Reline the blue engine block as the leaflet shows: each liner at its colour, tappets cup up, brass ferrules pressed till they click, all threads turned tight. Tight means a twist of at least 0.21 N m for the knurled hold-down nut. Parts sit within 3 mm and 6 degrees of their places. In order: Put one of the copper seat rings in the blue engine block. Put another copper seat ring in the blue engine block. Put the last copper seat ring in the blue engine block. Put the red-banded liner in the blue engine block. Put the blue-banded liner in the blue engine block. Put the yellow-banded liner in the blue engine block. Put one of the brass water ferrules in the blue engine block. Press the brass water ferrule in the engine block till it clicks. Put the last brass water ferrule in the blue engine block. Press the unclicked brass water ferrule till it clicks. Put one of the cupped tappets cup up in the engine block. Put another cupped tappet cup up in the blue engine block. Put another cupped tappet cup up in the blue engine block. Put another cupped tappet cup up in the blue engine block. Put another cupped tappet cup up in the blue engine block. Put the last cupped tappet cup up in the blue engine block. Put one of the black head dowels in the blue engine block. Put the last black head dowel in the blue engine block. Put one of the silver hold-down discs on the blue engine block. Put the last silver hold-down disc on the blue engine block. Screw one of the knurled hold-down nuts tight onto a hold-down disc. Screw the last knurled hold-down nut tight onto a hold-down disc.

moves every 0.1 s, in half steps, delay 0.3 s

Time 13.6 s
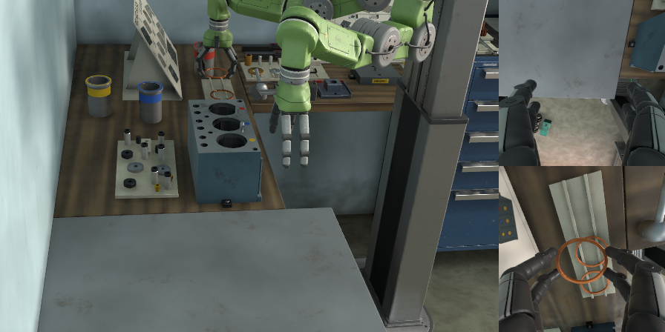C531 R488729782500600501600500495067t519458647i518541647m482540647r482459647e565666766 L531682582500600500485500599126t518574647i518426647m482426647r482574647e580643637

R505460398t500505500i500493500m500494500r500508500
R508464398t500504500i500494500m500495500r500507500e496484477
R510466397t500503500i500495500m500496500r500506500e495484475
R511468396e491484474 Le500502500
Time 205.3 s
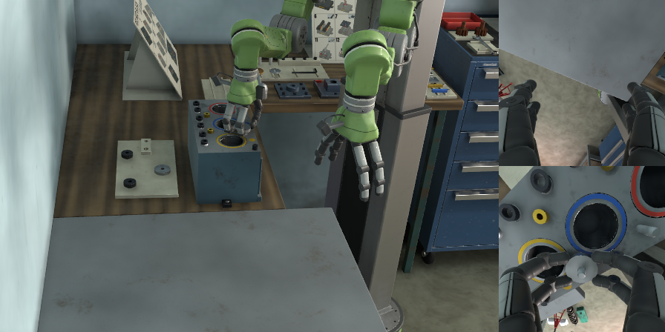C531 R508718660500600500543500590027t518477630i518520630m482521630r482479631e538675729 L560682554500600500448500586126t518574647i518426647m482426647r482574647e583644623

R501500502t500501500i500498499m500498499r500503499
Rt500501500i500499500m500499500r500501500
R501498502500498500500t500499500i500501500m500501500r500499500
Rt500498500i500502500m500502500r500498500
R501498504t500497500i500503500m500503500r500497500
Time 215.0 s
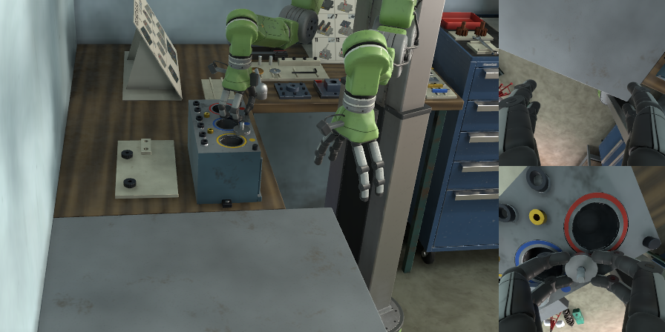C531 R505718682500600500543500590027t518478631i518520631m482520630r482479631e546673745 L560682554500600500448500586126t518574647i518426647m482426647r482574647e583644623

R503486503t500494500i500507500m500507500r500493500
R501474502t500496500r500494500
R497464497m500505500
R494456490
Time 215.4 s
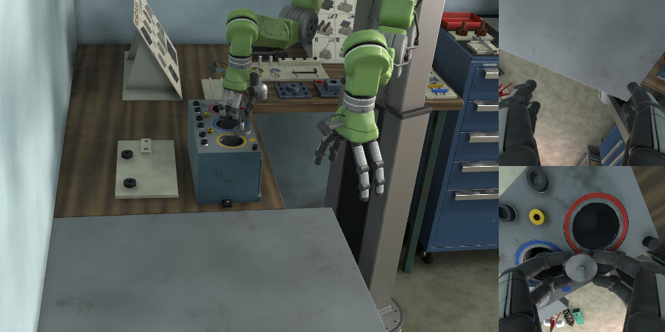C531 R505718682500600500543500590033t518475631i518524631m482523630r482476631e546673745 L560682554500600500448500586126t518574647i518426647m482426647r482574647e583644623

R486450478
R478450469
R477464470
R479480476
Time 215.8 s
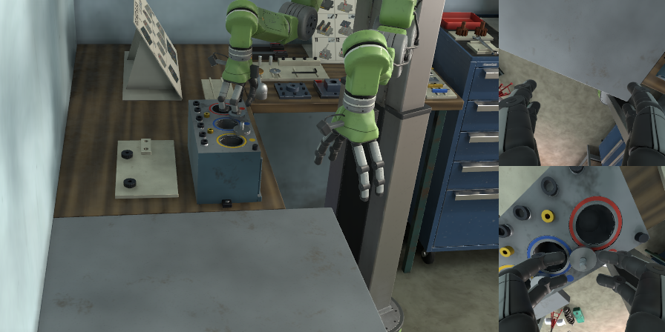C531 R504710680500600500543500590042t518471631i518529631m482528631r482471631e544668742 L560682554500600500448500586126t518574647i518426647m482426647r482574647e583644623

R490492488
hold
hold
hold
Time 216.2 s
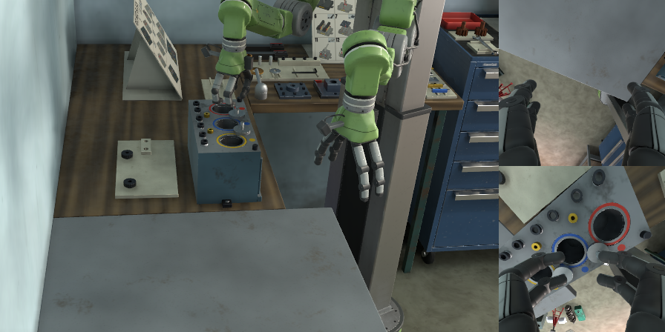C531 R500703674500600500543500590042t518471631i518529631m482528631r482471631e540664736 L560683554500600500448500586126t518574647i518426647m482426647r482574647e583644623

hold
B500501501
B503505511
B507513529
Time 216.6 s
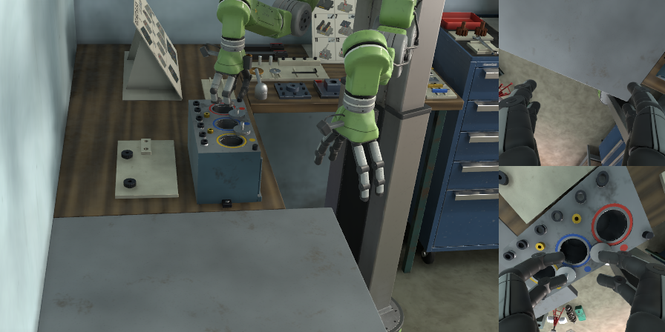C531 R500703674500600500543500590042t518471631i518529631m482528631r482471631e540665736 L560682554500600500448500586126t518574647i518426647m482426647r482574647e583644623

B512521546
B514526554
B513526552
B510520541
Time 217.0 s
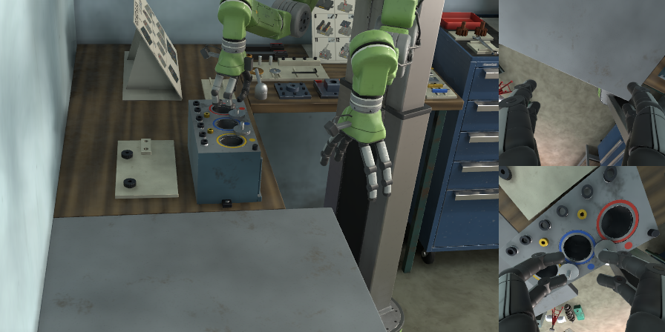C531 R502703667500600499538501593042t518471631i518529631m482528631r482471631e538665727 L568681550500600499444501583126t518574647i518426647m482426647r482574647e590644618

B506511523
hold
hold
hold
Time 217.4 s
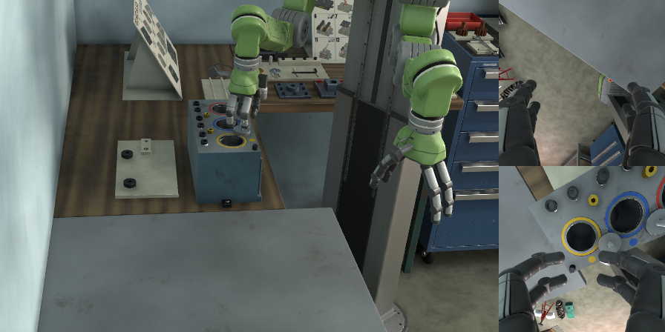C531 R510704641500600501525499597042t518471631i518529631m482528631r482471631e538665711 L592684535500600501433499574126t518574647i518426647m482426647r482574647e602644609

hold
hold
hold
hold
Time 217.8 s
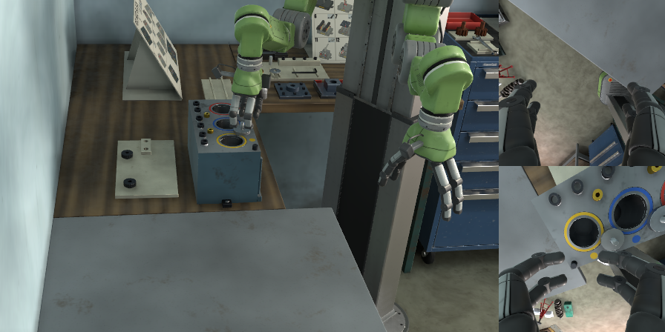C531 R510703645500600499525501597042t518471631i518529631m482528631r482471631e538665712 L591681539500600499433501574126t518574647i518426647m482426647r482574647e602644610

hold
hold
hold
R484496506500498500500
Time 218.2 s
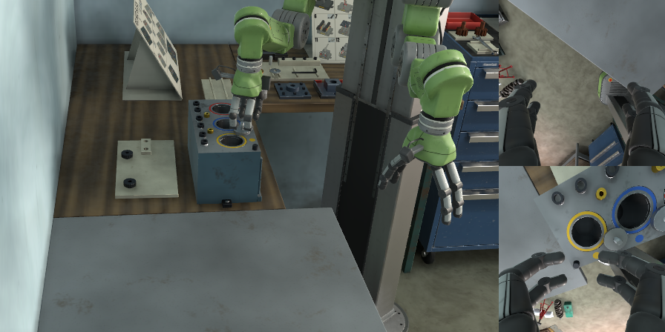C531 R510703642500600500525500597042t518471631i518529631m482528631r482471631e537665711 L592683536500600501433500574126t518574647i518426647m482426647r482574647e602644609

R467494502500496500500
R440496501500494500500
R416500503500492500500
R398508503498490501500
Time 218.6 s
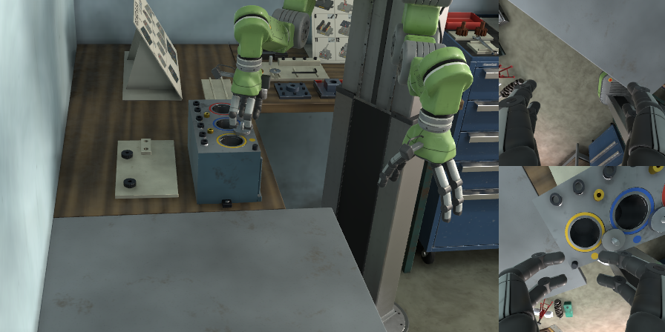C531 R508703644500600500524500597042t518471631i518529631m482528631r482471631e537664710 L592682537500600500433500574126t518574647i518426647m482426647r482574647e602644609

R390518504498488501500
R389532505498488501500
R392542503500488503500
R396554502500490503500
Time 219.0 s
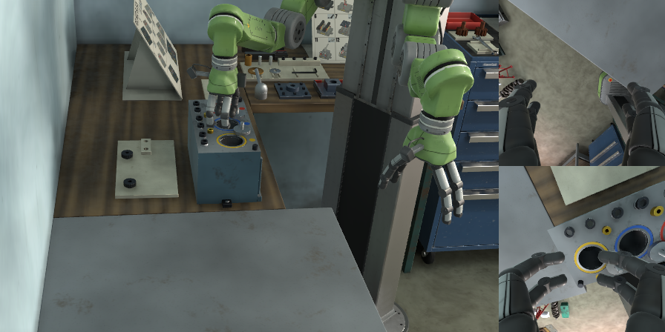C531 R490704643501600500518500598042t518471631i518529631m482528631r482471631e530663704 L592683537500600500433500574126t518574647i518426647m482426647r482574647e602644609

R403560501500488503500
R409568501497488503500
R415574502497488503500
R419582504497488503500
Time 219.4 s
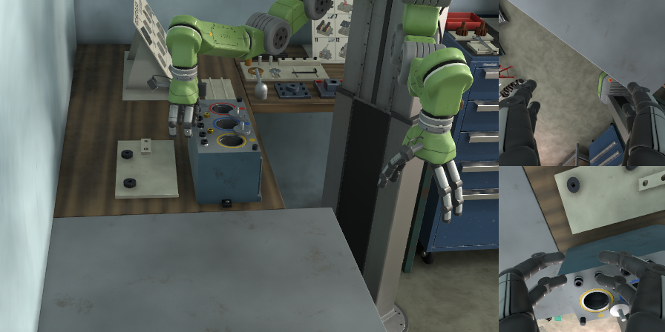C531 R467714643501600501510499600042t518471631i518529631m482529631r482471631e518665696 L592682537500600500433500574126t518574647i518426647m482426647r482574647e602644609

R423586505498488504500
R433586505498490504500
R444580506498492504500
R461562504497492503500
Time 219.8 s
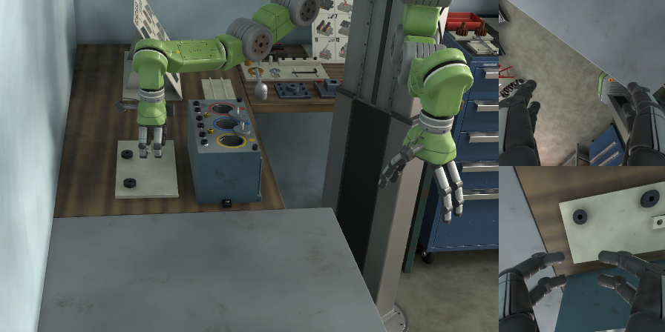C531 R449730643502600501500499600042t518471631i518529631m482529631r482471631e506667691 L592682537500600500433500574126t518574647i518426647m482426647r482574647e602644609

R475542505
R490520503
hold
R501500502
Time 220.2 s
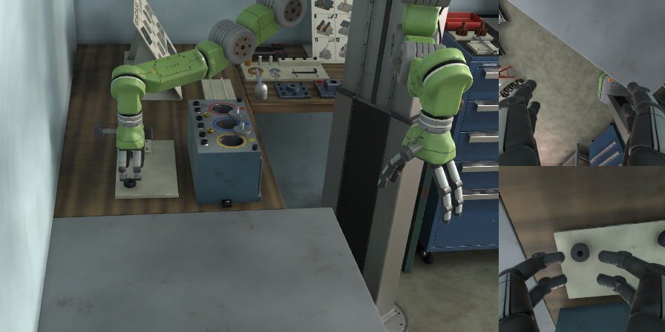C531 R438745643502600500494500600042t518471631i518529631m482529631r482471631e498667688 L592682537500600500433500574126t518574647i518426647m482426647r482574647e602644610

hold
hold
hold
hold
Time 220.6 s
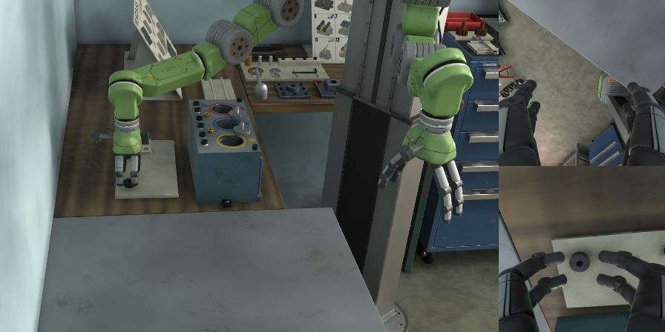C531 R437747643501600500494500600042t518471631i518529631m482529631r482471631e498667688 L592682537500600500433500574126t518574647i518426647m482426647r482574647e602644609

R503498500
R503498500
hold
hold
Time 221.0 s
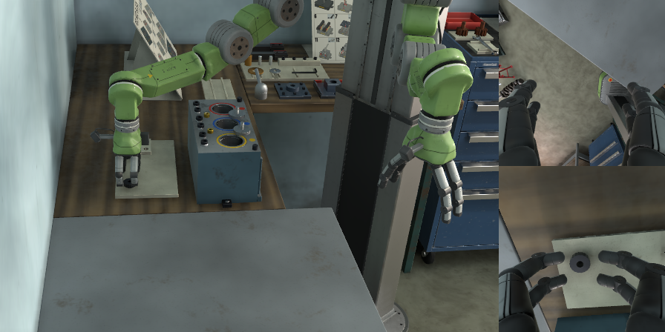C531 R437747643501600500494500600042t518471631i518529631m482529631r482471631e498667688 L592682537500600500433500574126t518574647i518426647m482426647r482574647e602644609

R502508499501498502500
R503516497
R503520497
R501518502498500501500
R503516503
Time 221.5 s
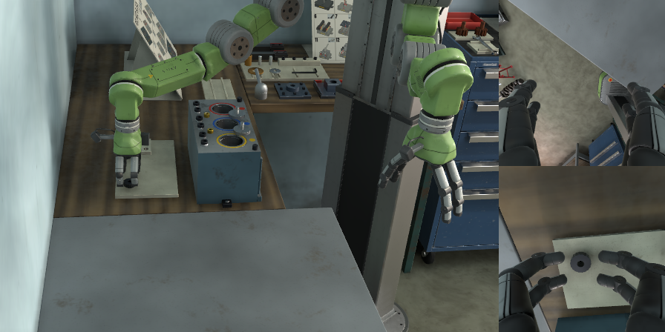C531 R438749643500600500493500600042t518471631i518529631m482529631r482471631e498667687 L592682537500600500433500574126t518574647i518426647m482426647r482574647e602644609

R503512503
R501506502
hold
hold
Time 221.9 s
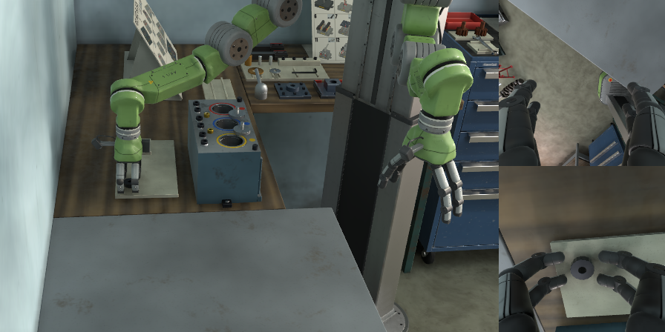C531 R438752642500600500493500600042t518471631i518529631m482529631r482471631e498668687 L592682537500600500433500574126t518574647i518426647m482426647r482574647e602644609

hold
Rt500506500i500495500m500495500r500505500
hold
Ri500495500m500495500r500505500
Rt500502500i500495500m500495500r500505500
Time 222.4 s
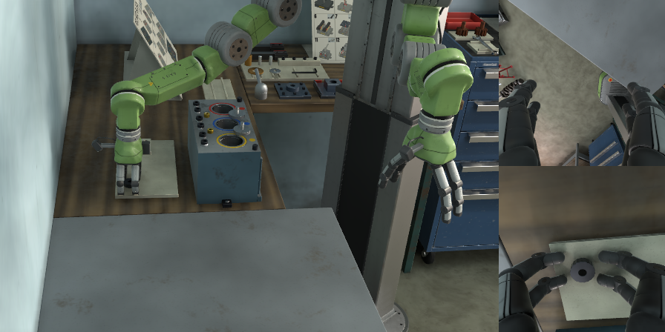C531 R438753642499600500493500600041t518472631i518529631m482528631r482471631e497668687 L592682537500600500433500574126t518574647i518426647m482426647r482574647e602644609

Rt500501500i500495500m500495500r500505500
Rt500501500i500495500m500495500r500505500
Rt500503500i500495500m500495500r500505500
Rt500503500i500495500m500495500r500505500
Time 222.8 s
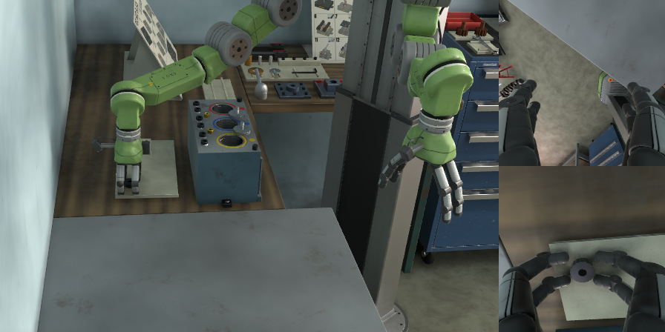C531 R438753642499600500493500600029t518477631i518522631m482522630r482478631e497668687 L592682537500600500433500574126t518574647i518426647m482426647r482574647e602644609

Rt500504500i500495500m500495500r500505500
Rt500504500i500495500m500495500r500505500
Rt500504500i500495500m500495500r500505500
Rt500504500i500495500m500495500r500505500
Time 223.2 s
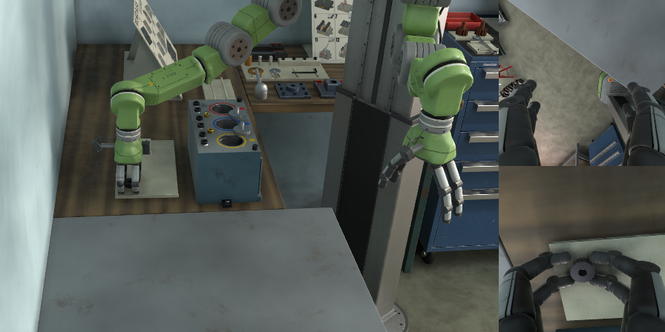C531 R438753642499600500493500600020t518480631i518517631m482516631r482483631e497668687 L592682537500600500433500574126t518574647i518426647m482426647r482574647e602644609

Rt500504500i500495500m500495500r500505500
Rt500504500i500500499m500501500r500500499
Rt500501499i500497498m500498498r500503498
Rt500503497i500493496m500494496r500507496
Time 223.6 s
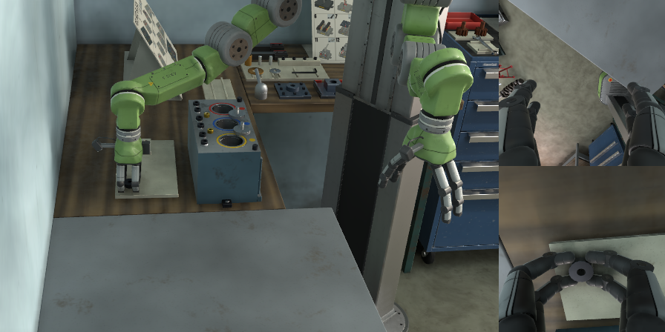C531 R438753642499600500493500600011t518485631i518512631m482512631r482487631e497668687 L592682537500600500433500574126t518574647i518426647m482426647r482574647e602644609

Ri500491495m500491495r500509495
Ri500492496m500492496r500507496
R501490502
R503476503500498500500m500495498r500506497
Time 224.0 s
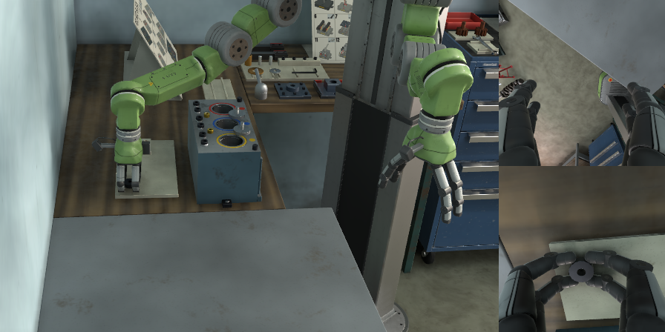C531 R438753642499600500493500600008t518486630i518510630m482510629r482489630e497668687 L592682537500600500433500574126t518574647i518426647m482426647r482574647e602644609

R510458502500492500500
R524438503500484500500
R541422502500478500500t500503498i500494497m500494497r500507496
R555412503502472499500t500504498i500493496r500508496
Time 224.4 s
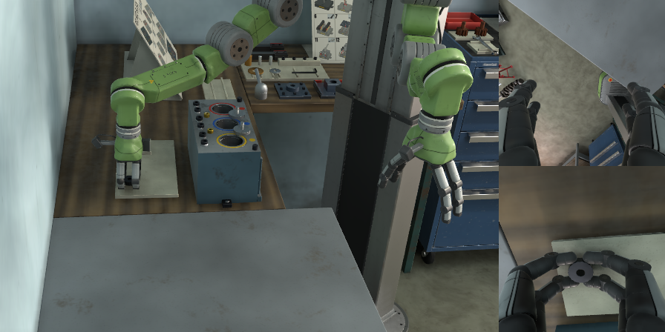C531 R438749642499600500491500600007t518486630i518510629m482509629r482489630e499668688 L592682537500600500433500574126t518574647i518426647m482426647r482574647e602644609

R565412505502470499500t500505498i500492496m500493496r500509495
R570414508502470499500
R574420513500470497500t500504498
R580426516502468496500
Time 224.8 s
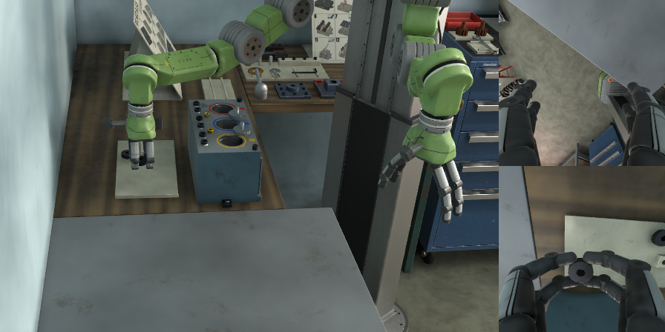C531 R449731643498600499472500596006t518487629i518509629m482508629r482490630e509668693 L592682537500600500433500574126t518574647i518426647m482426647r482574647e602644609

R585434519503468497500
R590442523502470499500
R597450528502470499500
R600460531503470497500
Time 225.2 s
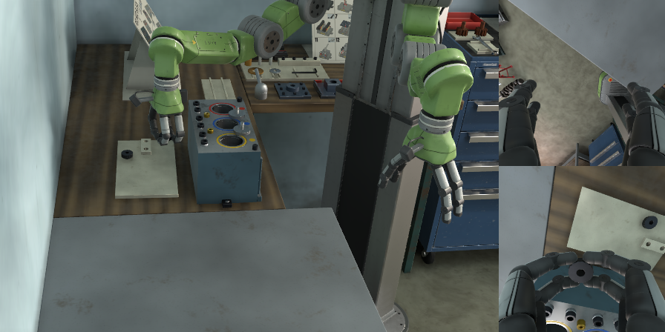C531 R465716646499600499452500588006t518487629i518509629m482508629r482490630e521665700 L592682537500600500433500574126t518574647i518426647m482426647r482574647e602644609

R602474534503468497500
R604488535502468496500e555504555 Le499498498
R599500536502470496500
R592512534503474497500
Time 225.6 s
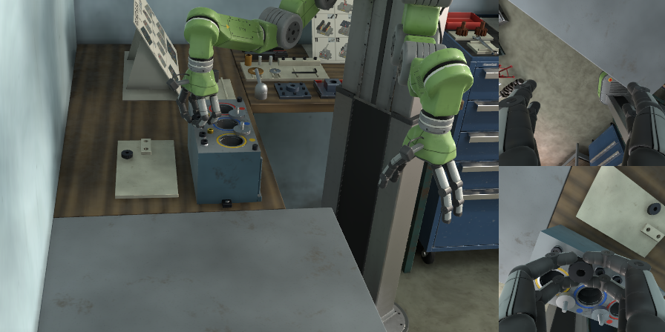C531 R486707652498600499434499575006t518487629i518509629m482508629r482490630e534662711 L592682537500600500433500574126t518574647i518426647m482426647r482574647e602644609

R574518529502478499500
R554520523502484499500
R530514514500490497500
R514506507
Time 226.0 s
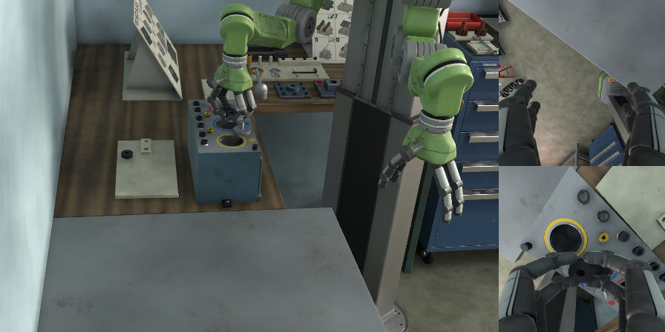C531 R504708658498600499420499561006t518487629i518509629m482508629r482490630e543664723 L592682537500600500433500574126t518574647i518426647m482426647r482574647e602644609

hold
R500500503502500499500
hold
hold
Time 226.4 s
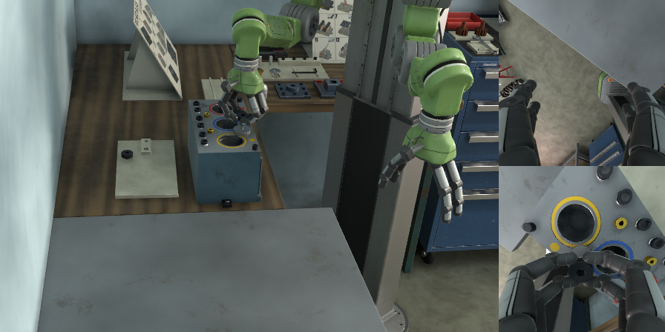C531 R508710660500600499418500557006t518487629i518509629m482508629r482490630e544665726 L592682537500600500433500574126t518574647i518426647m482426647r482574647e602644609

hold
R501500504
R501502504
R500504503
R500508503
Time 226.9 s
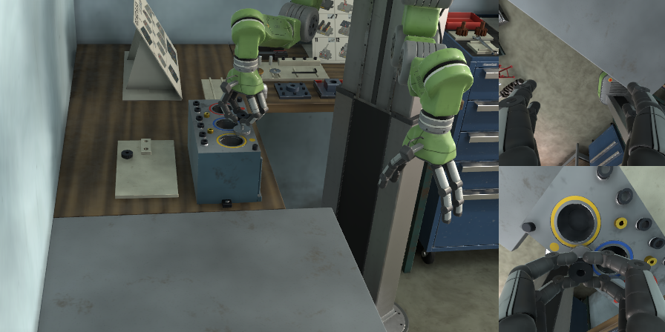C531 R508710660500600500418500557006t518487629i518509629m482508629r482490630e544665726 L592682537500600500433500574126t518574647i518426647m482426647r482574647e602644609

R500512503
R500512503
R501514502
R501514502
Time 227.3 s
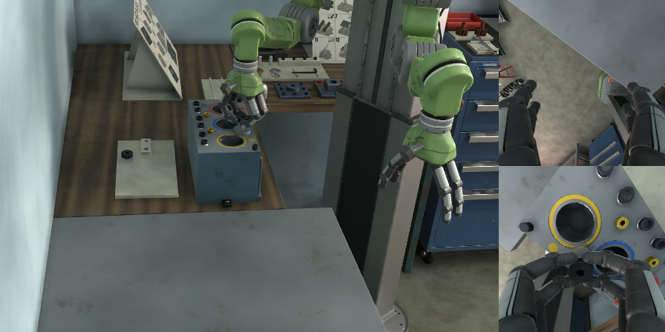C531 R508712660500600500418500557006t518487629i518509629m482508629r482490630e544666726 L592682537500600500433500574126t518574647i518426647m482426647r482574647e602644609

R500510503
hold
hold
hold
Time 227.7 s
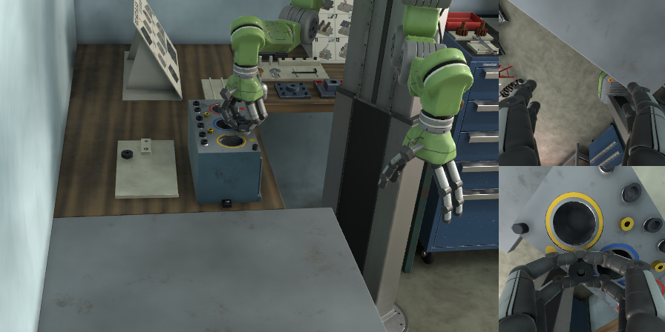C531 R508715660500600500418500557006t518487629i518509629m482508629r482490629e545667726 L592682537500600500433500574126t518574647i518426647m482426647r482574647e602644609

R500500503500544500500t500504497i500491494m500491495r500510494
R500500503500590500500t500505497i500490494
R500500503500610500500
R500500503498610501500
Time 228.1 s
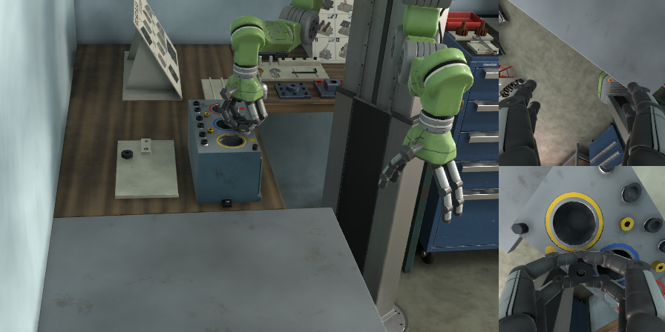C531 R508715660500600500425500566005t518487629i518509629m482508629r482490629e545668726 L592682537500600500433500574126t518574647i518426647m482426647r482574647e602644609

R500500503498610501500
R498498501500612500500
R498498501500612500500
R498498501500610500500e498506494 L500498503
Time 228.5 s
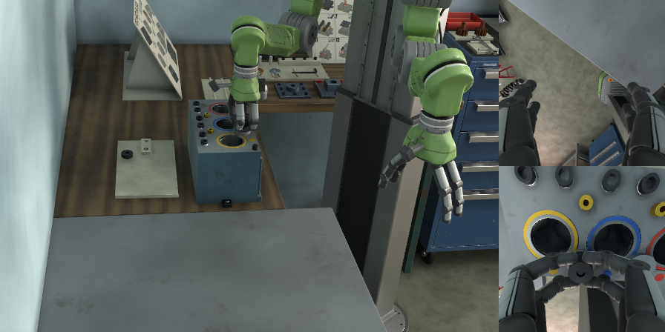C531 R508715660499600499495501600005t518488629i518508629m482508628r482490629e544672726 L592682537500600500433500574126t518574647i518426647m482426647r482574647e602644609

R497498503499610498500
R497498503499610498500e499502498
R497498503500612500500e499498498
R497498503500612500500e500496500
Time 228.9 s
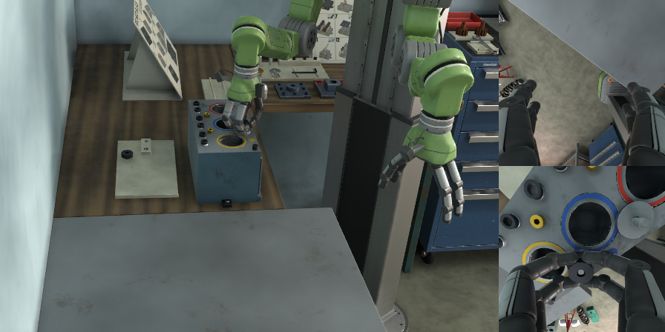C531 R509715660500600500569500572005t518488629i518509629m482508629r482490629e544675725 L592682537500600500433500574126t518574647i518426647m482426647r482574647e602644609

R498498504500612500500e500500500
R497498505500610500500e500498500
R497498505499610498500e500498500
R497498505499610498500e501498502
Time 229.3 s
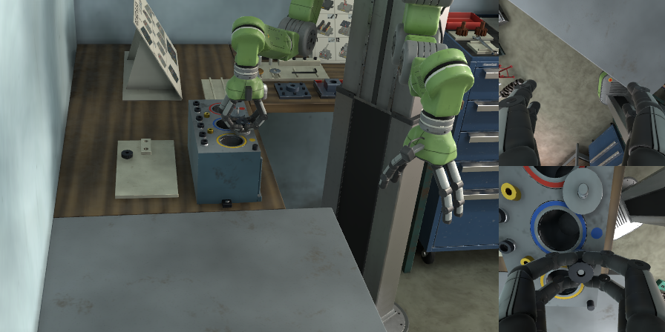C531 R509715660500600500600500499005t518488628i518509629m482508629r482490629e544675725 L592683537500600500433500574126t518574647i518426647m482426647r482574647e602644609

R497498505500610500500e500498500
R498498507500612500500e500500500
R500498506498612501500e501500502
R500498506498612501500e501498502
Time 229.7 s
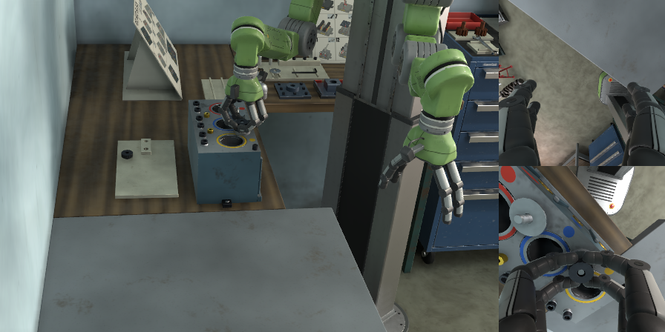C531 R508715660500600500569500428005t518488628i518509629m482508629r482491629e544675725 L592682537500600500433500574126t518574647i518426647m482426647r482574647e602644609

R500496506499610498500e500498500
R500496506499610498500e500500500
R500496506498612501500e500502500
R500496506498610501500e501500502
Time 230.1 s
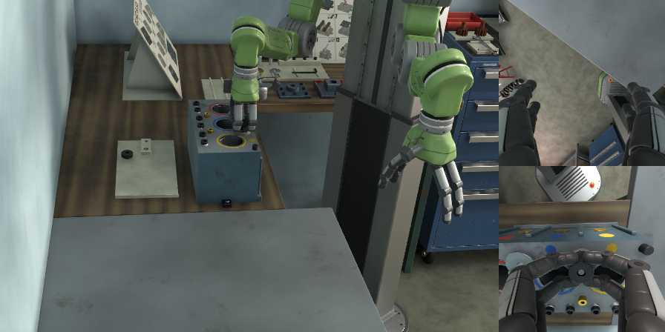C531 R508715660500600500495500400005t518488628i518509629m482508629r482491629e544675725 L592682537500600500433500574126t518574647i518426647m482426647r482574647e602644609

R500496506497610500500
R501496504499604498500
R501496504500566500500
R501496504500526500500
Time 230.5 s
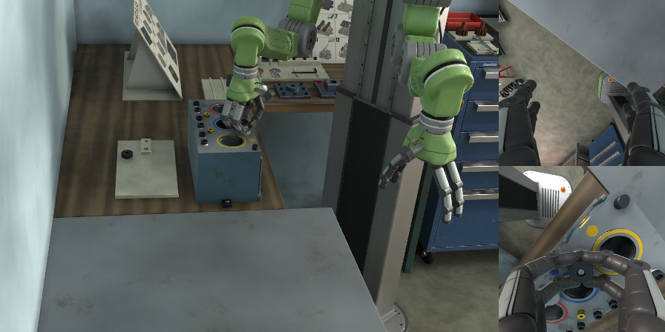C531 R508715660500600500424499435005t518488629i518509629m482508629r482491629e544676725 L592682537500600500433500574126t518574647i518426647m482426647r482574647e602644609

hold
hold
R501496504498496501500t500504498
Rt500502499i500495497m500496497r500506497
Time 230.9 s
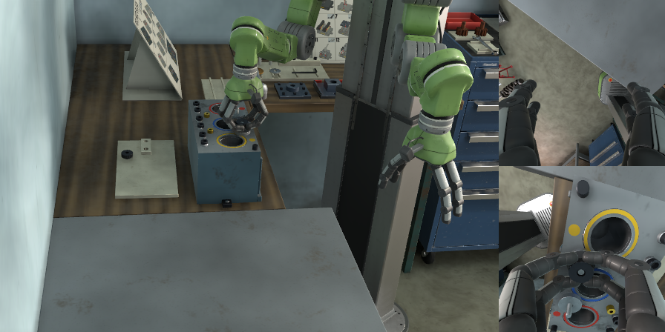C531 R508715660500600500408500461005t518488629i518509629m482508629r482490629e543677724 L592683537500600500433500574126t518574647i518426647m482426647r482574647e602644609

R501496504500494500500t500497501i500503500m500504500r500497500
R501498504500490500500t500494502i500509501m500510502r500492501e501492502
R501498504500476500500t500494502i500509501m500510502r500491501
R501498504500458500500t500494502i500509501m500510502r500491501
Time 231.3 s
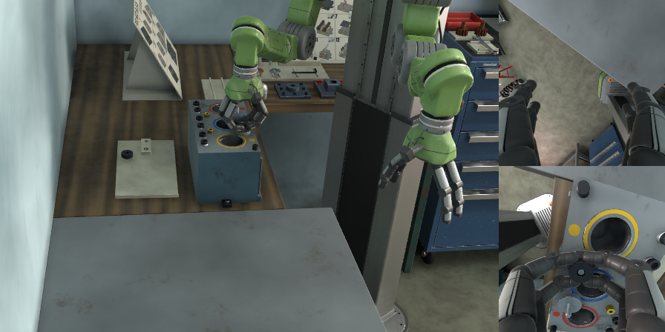C531 R508715660500600500409500459007t518487629i518510629m482509629r482490630e543677724 L592682537500600500433500574126t518574647i518426647m482426647r482574647e602644609

R500500503500430500500t500498501i500504501m500505501r500496501
R500500503500404500500i500501500m500501500r500499500
R500498503500392500500t500501499i500499500r500501500
R500498503500392500500
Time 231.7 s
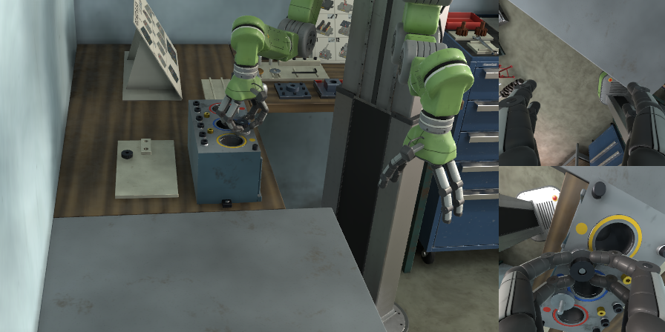C531 R508715660499600500426500433023t518481631i518519631m482520631r482480631e544675725 L592682537500600500433500574126t518574647i518426647m482426647r482574647e602644609

R501500502500392500500
R501500502500392500500
R500498503500390500500
R500498503500390500500
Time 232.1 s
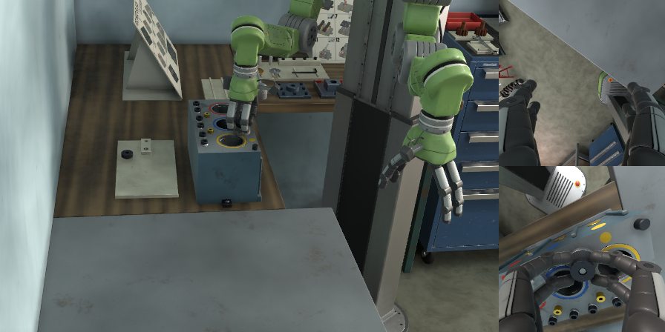C531 R508715660500600500495500400021t518481630i518519631m482519631r482481631e544672726 L592682537500600500433500574126t518574647i518426647m482426647r482574647e602644609

R500500503500392500500
R500500503500392500500
R500498503500392500500
R501498502500392500500e501492502
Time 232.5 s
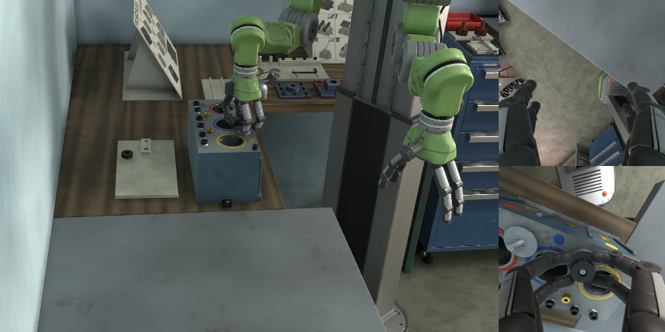C531 R508715660500600500568500427021t518481630i518519631m482519631r482481631e545668726 L592682537500600500433500574126t518574647i518426647m482426647r482574647e602644609

R501498502498390501500e500502500
R500500503500390500500
R501500504500390500500e500496500
R500500503500392500500e500500500
